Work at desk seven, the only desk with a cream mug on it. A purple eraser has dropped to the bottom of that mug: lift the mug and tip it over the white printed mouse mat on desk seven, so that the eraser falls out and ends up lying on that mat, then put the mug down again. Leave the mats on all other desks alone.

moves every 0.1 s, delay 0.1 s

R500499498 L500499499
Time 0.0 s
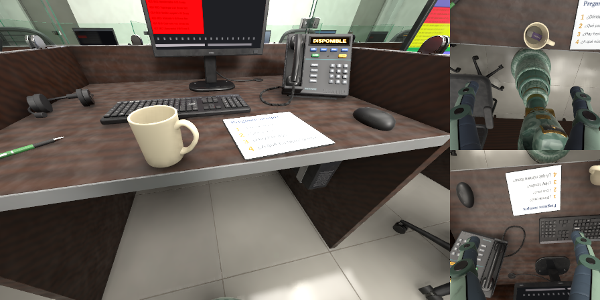C537 R542460339500600500402500480083t500451596i500549597e574432286 L463466299500600500598500520083t500550596i500451597e415435261

L499503499501501499500
L498508498501504496500
L496515499502507493500
L494523500504509491500
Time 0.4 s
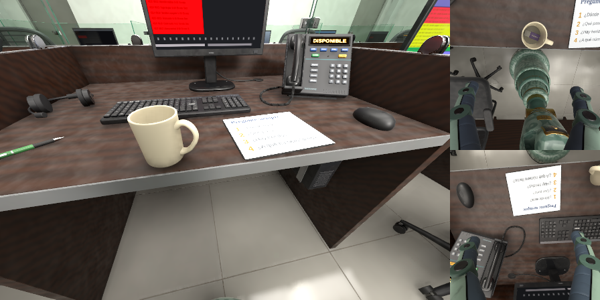C537 R542460339500600500402500480083t500451596i500549597e574432286 L463468299504600501599496516083t500550596i500451597e413437260

L493527499507511489500
L494528498508512489500
L494528498509512490500
L495528499510511491500
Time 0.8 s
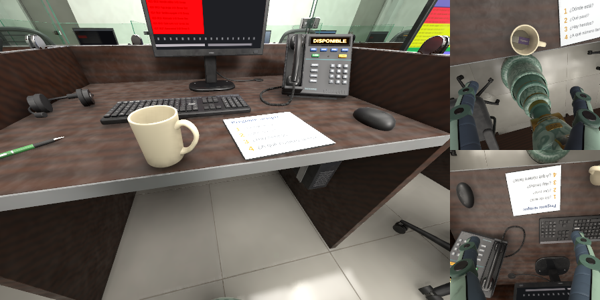C537 R542460339500600500402500480083t500450596i500549597e574432286 L461480300521597509598479498083t500550596i500451597e405447256

L495527499511511492500
R500500499 L496526499512511492500
L497525499513511493500
L497525499513510494500e491517484
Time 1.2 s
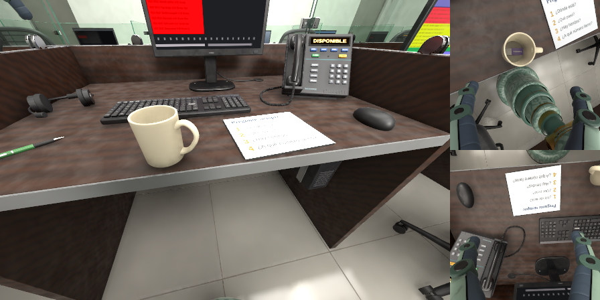C537 R542460339500600500402500480083t500450596i500549597e574432286 L459492300535591521592470477083t500550596i500451597e398457249

L497524499513510495500e492514484
L497523498514510496500
L498522498514510497500
L498522499514510498500
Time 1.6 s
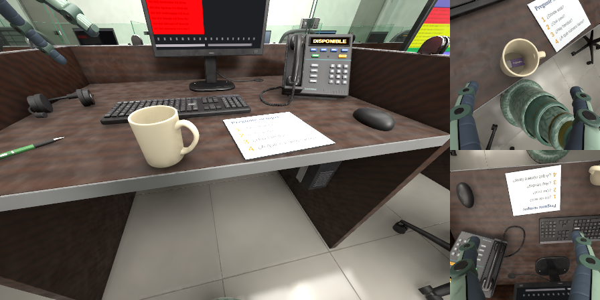C537 R542460339500600500402500480083t500450596i500549597e574432286 L458503300545583533585471457083t500550596i500451597e394465241

L498521499515511498500
L499520498515511499500
L499519498515510499500
L499519499514510500500
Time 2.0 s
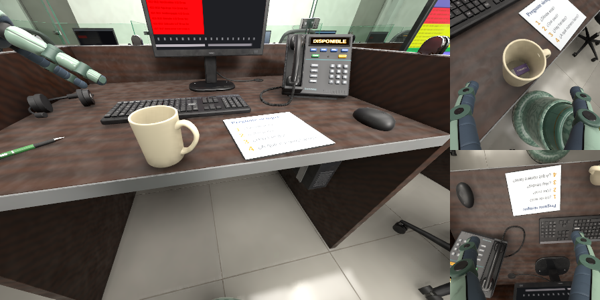C537 R542460339500600500402500480083t500450596i500549597e574432286 L457512300553573543576481438083t500550596i500451597e393470235

L499518499513509501500
L500515499513509501500
L500512499511508501500
L500509499507505500500
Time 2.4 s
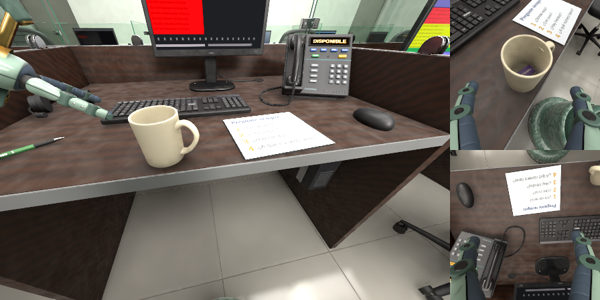C537 R542460339500600500402500480083t500450596i500549597e574432286 L457520300560564549565497424083t500550596i500451597e393474232

L500505499504503500500
hold
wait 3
L501499499
L502498498
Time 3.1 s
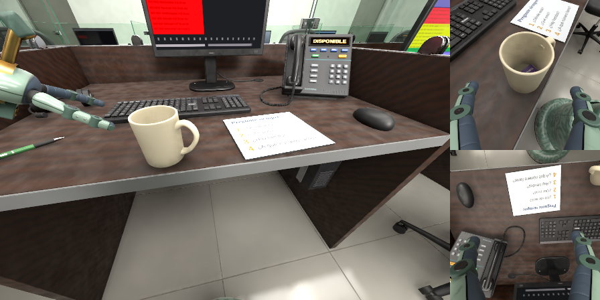C537 R542460339500600500402500480083t500450596i500549597e574432286 L456522300561562550563500422083t500550596i500451597e393475232

hold
hold
L502500500
L506505504500502500500
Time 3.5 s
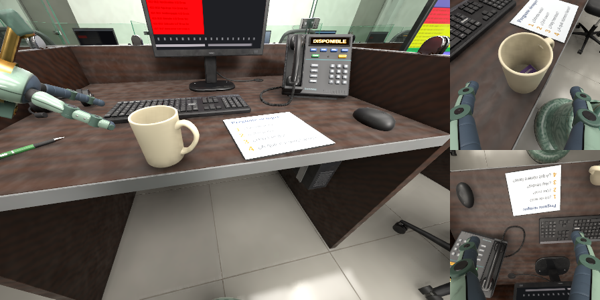C537 R542460339500600500402500480083t500450596i500549597e574432286 L457522300561562550563500422083t500550596i500451597e393475232

L512512509499504501500
L518518514499505502500
L521521517499505501500e512508537
L520519514500504501500
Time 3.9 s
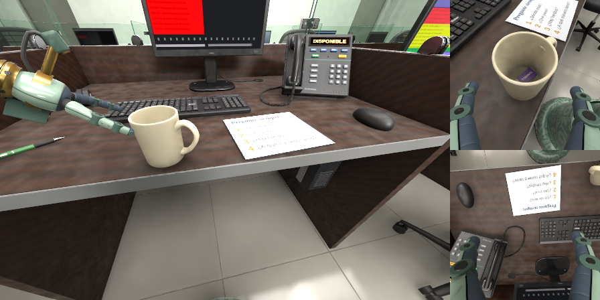C538 R541460343500600500402500479083t500450596i500549597e573432290 L462528308563563545559500419083t500550596i500451597e395478248

L517515510t500496500i500505500
L513511507t500495500
L509507504t500495500i500505500
Lt500496500i500504500
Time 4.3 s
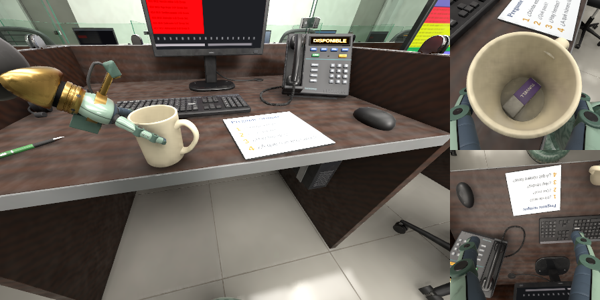C537 R542460339500600500402500480083t500450596i500549597e574432286 L469534310564564543556500417079t500545597i500455597e400482252

L501500500t500496500i500499500
Li500499500
Lt500492502i500515502
R500499499 Lt500473500i500544495
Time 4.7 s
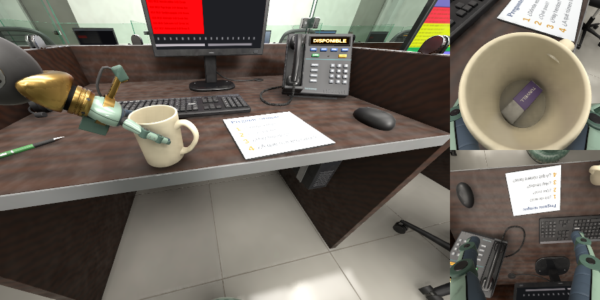C537 R542460339500600500402500480083t500450596i500549597e574432286 L470535310564564543556500417077t500543596i500455597e400482252

Lt500456492i500562476
L501498498t500452488i500564470
L501493498t500452486i500563468
L503487499500500499500
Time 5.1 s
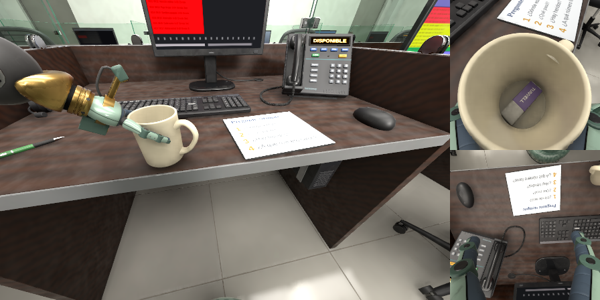C537 R542460339500600500402500480083t500450596i500549597e574432286 L470534310564564543556500417071t500540597i500459597e400481252

L512480502499501496500
L523477505498502493500
L535480507497504490500
L543486509496504488500
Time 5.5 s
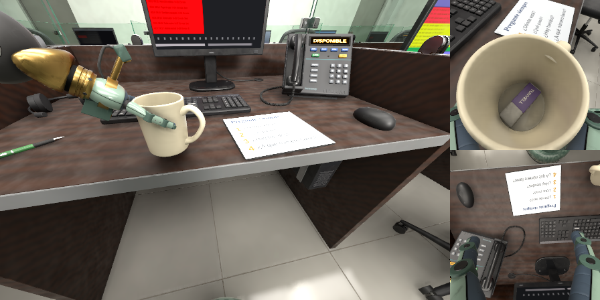C537 R542460339500600500402500480083t500450596i500549597e574432286 L475527312568561541555495417071t500540597i500458597e401480255

L547492510496503487500e525509531
L548496510496503488500t500454486i500564467e529513530
L547499510496502489500e531518526
L547499510495502489500e533522522
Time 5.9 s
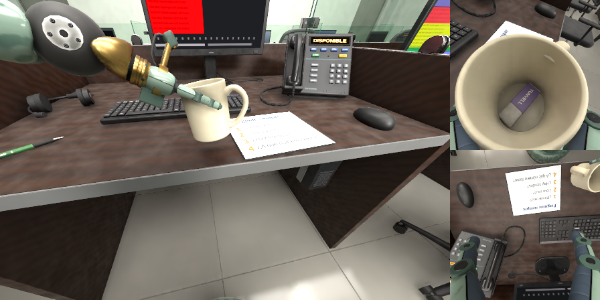C537 R542460339500600500402500480083t500451596i500549597e574432286 L495524317580549534548480414071t500539597i500457596e411484267

L548499509495502489500e536524519
L548500509495501489500e539527515
L547501510494501489500e541532509
L546501510494501488500e545535504
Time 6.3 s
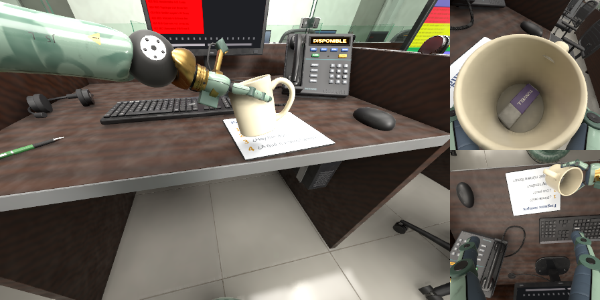C538 R542460339500600500402500480083t500450596i500549597e574432286 L516524322588537528541466415071t500538597i500456596e426494276

L545501509493500487500
L543501508492500486500t500456487i500566467
L537501507492500485500
L528501505492499485500
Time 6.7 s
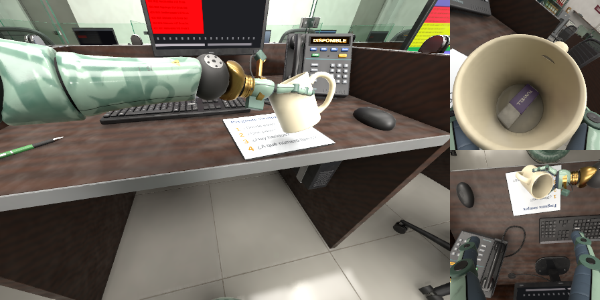C538 R542460339500600500402500480083t500450596i500549597e574432286 L536525327594522524532450420071t500537597i500456596e447508276

L516501502493499487500
L507500500495499490500
hold
hold
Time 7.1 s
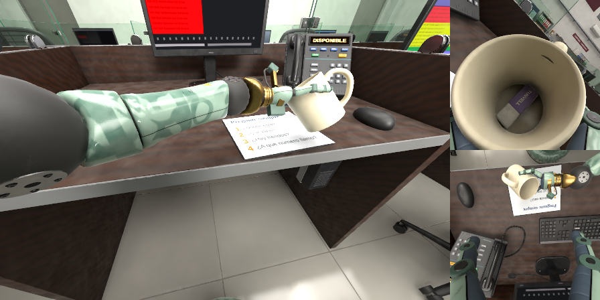C538 R542460339500600500402500480083t500450596i500549597e573432286 L545526329597506524522436426070t500537597i500455595e461515272

L499498499500500499500
Lt500459488
hold
hold
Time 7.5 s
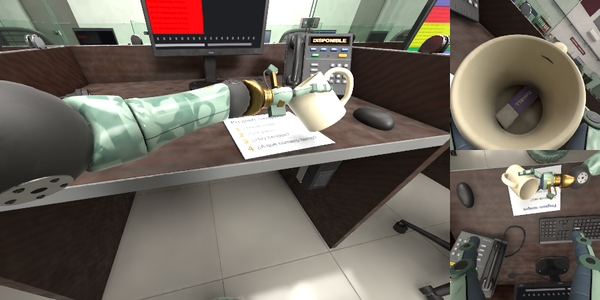C538 R542460339500600500402500480083t500450596i500549597e573432286 L545526329597505524521436426070t500536597i500455595e462516271

hold
L499498498
L498498498
L498498498
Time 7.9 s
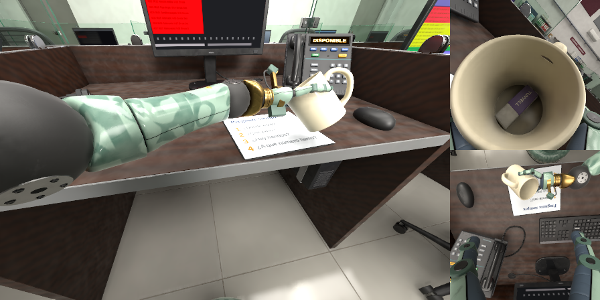C538 R542460339500600500402500480083t500450596i500549597e573432286 L545526329597505524521436426070t500536597i500455595e462516271

Li500568467
hold
hold
L499498499489500498500
L499498499477499495500
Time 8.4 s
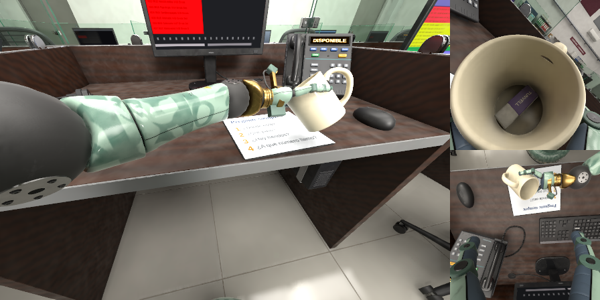C538 R542460339500600500402500480083t500450596i500549597e573432286 L545526329597505524521436426070t500536597i500455595e461516271

L499498499470498493500
L499498498467498492500
L499498498466498492500
L499498498465498492500
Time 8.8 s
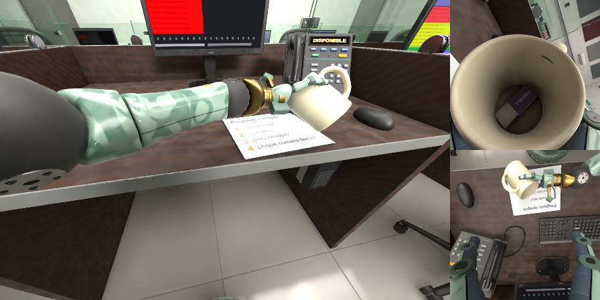C538 R542460339500600500402500480083t500450596i500549597e573432286 L545526329597505524515409460070t500536597i500455595e460514273

L499498499465498491500
L499498499466498491500
L499498499469499493500
L499498499473499494500
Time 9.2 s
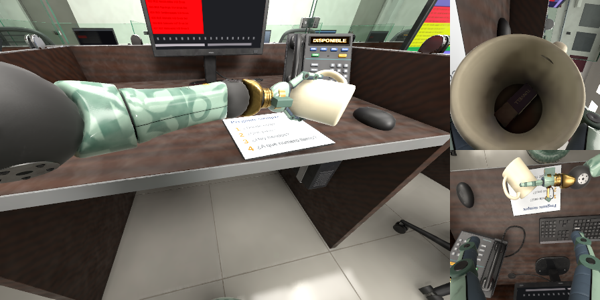C538 R542460339500600500402500480083t500450596i500549597e573432286 L545526329597505524502401512070t500536597i500455595e459513274

L499499498475498494500
L499498498476498494500
L499498499478499495500
L499498499480499495500
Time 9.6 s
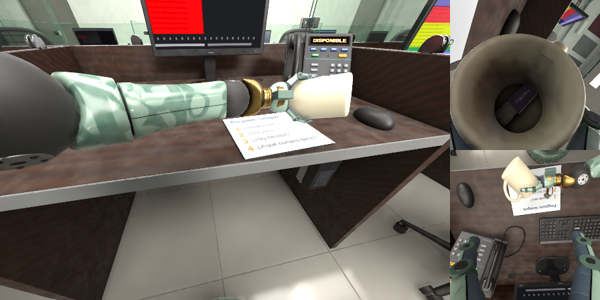C538 R542460339500600500402500480083t500450596i500549597e573432286 L545526329597505524492413550070t500536597i500455595e458511275

L499499498482499495500
L499498498483499496500
L499498499484499496500
L499498499486499496500
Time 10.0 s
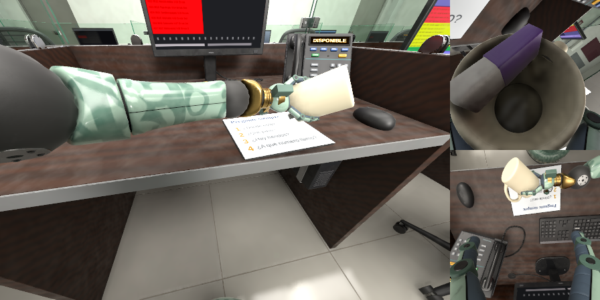C538 R542460339500600500402500480083t500450596i500549597e573432286 L545526329597505524485434574070t500536597i500455595e457510276

L499498498491500498500
hold
Lt500460488i500569466
hold
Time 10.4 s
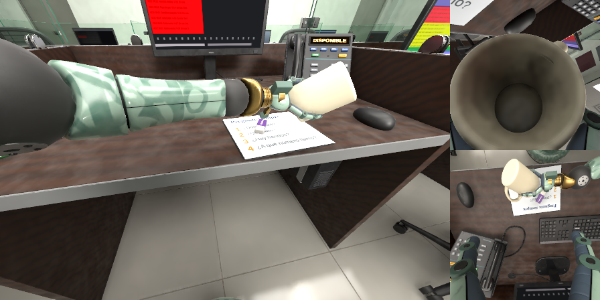C538 R542460339500600500402500480083t500450596i500549597e573432286 L545526329597506524484443581070t500536597i500455595e457509277

L500499499502500500500
L500499499512500502500
L499498499523501505500
L499498498533502507500e503501499
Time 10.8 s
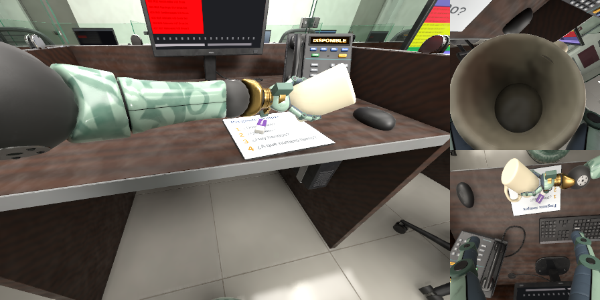C538 R542460339500600500402500480083t500450596i500549597e573432286 L545526329597505524485433573070t500536597i500455595e458510276

L499498498540502509500
L499498499543502510500
L499498499544503510500
L499498498544503510500
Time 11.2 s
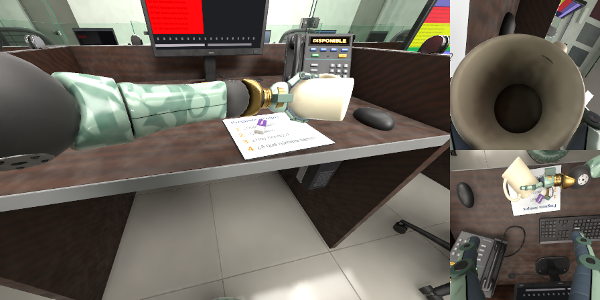C538 R542460339500600500402500480083t500450596i500549597e573432286 L545526329597505524500402522070t500536597i500454595e458511275

L499498498544502510500
L500498498544502509500t500461488i500570465
L500498499543502509500
L499499499538502509500
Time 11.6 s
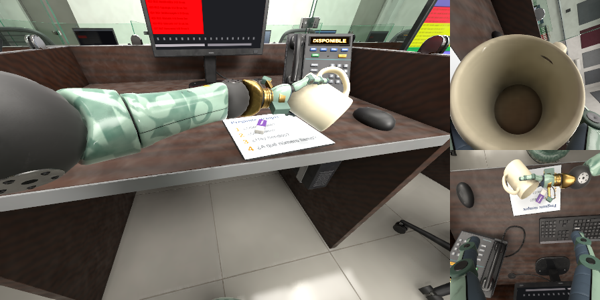C538 R542460339500600500402500480083t500450596i500549597e573432286 L545526329597505524517416449070t500536597i500454595e461515272

L498499498532502508500
L493497497522502510500
L486496496513501513500
L474495493511500514500i500570464
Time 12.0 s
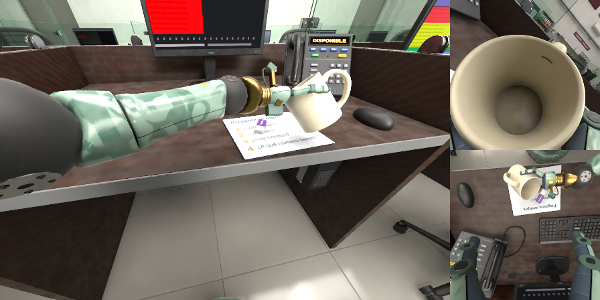C537 R542460339500600500402500480083t500450596i500549597e573432286 L542526328596513524527443423070t500536597i500454595e456514273

L463495490511500514500
L456495488510500513500
L452495487509499511500e449474500
L451495486509499510500
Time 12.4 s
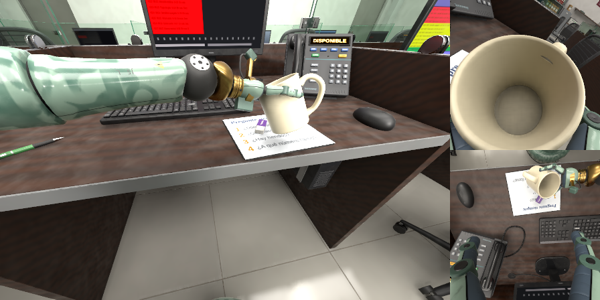C538 R542460339500600500402500480083t500450596i500549597e573432286 L524525324592528528537462415070t500536597i500455595e433504275

L451496486508498510500
L451497486508498509500
L451497486507498509500i500570463
L451498486506497510500
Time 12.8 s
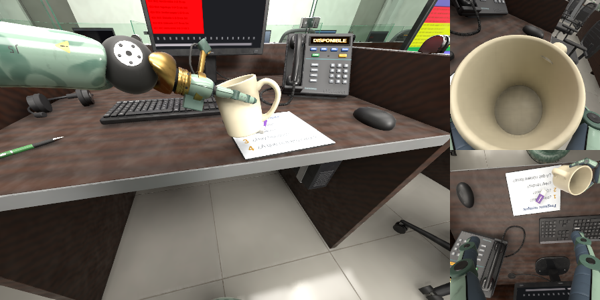C538 R542460339500600500402500480083t500450596i500549597e574432286 L504524319587536533543476413070t500536597i500455595e419495270

L452499486506497510500
L453501486506496511500
L454504487505495512500e476483472
L459509488504495511500
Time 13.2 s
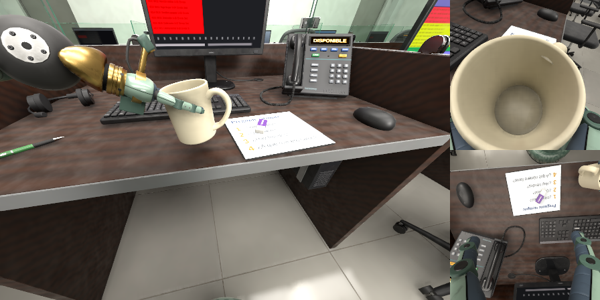C537 R542460339500600500402500480083t500450596i500549597e574432286 L483525313578547542551492414070t500536597i500455595e404488257

L466513490503495510500
L478516493501497507500
L490516496501498504500
L497512498
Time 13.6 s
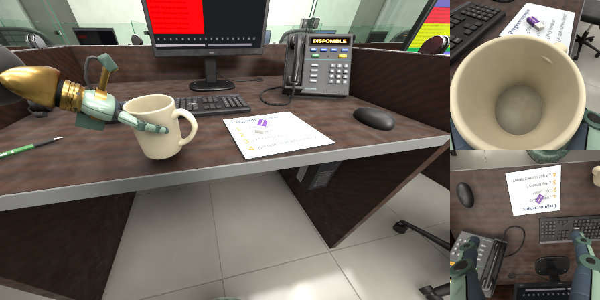C537 R542460339500600500402500480083t500450596i500549597e574432286 L470531310569555548556502417070t500536597i500455595e399485248

L500508499500500500500
hold
hold
hold
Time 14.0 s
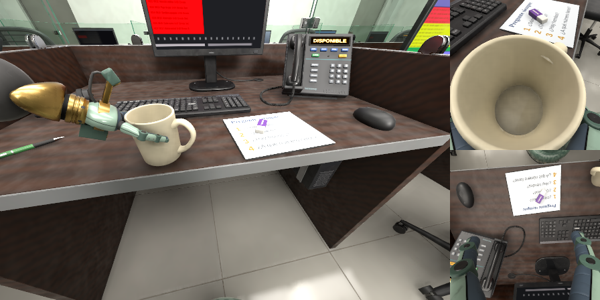C537 R542460339500600500402500480083t500450596i500549597e574432286 L469535310568555548557502418070t500536597i500455595e399486248

hold
L501500498
L502500499
hold
L502500498
hold
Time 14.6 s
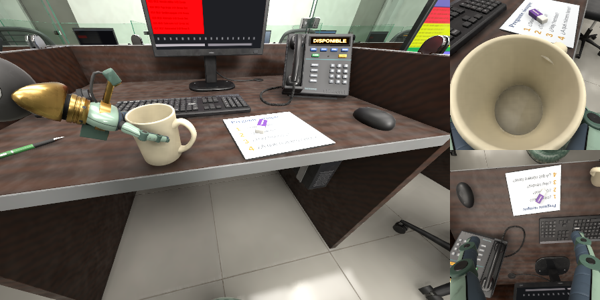C537 R542460339500600500402500480083t500450596i500549597e574432286 L469535310568555548557502418070t500536597i500455595e399487248

hold
Lt500469494i500564478
L500500498t500489500i500538499
Lt500501500i500501501
L499500498t500501500i500495499
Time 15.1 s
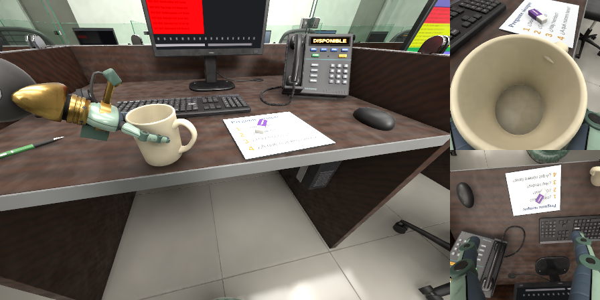C537 R542460339500600500402500480083t500450596i500549597e574432286 L469535310568555548557502418071t500538596i500456595e399487248

L498497497t500502501i500492499
L496494496t500510500i500493500
L492489493t500511500i500496501
L488485490t500507500i500501502
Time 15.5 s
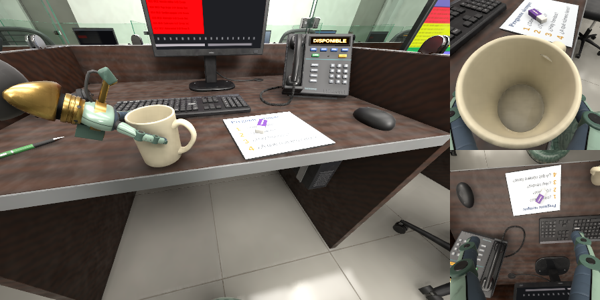C537 R542460339500600500402500480083t500450596i500549597e574432286 L468534309568555548557502418083t500543597i500449595e398486247

L483481486t500501500
L479477484i500503501
L478476483
L480477484
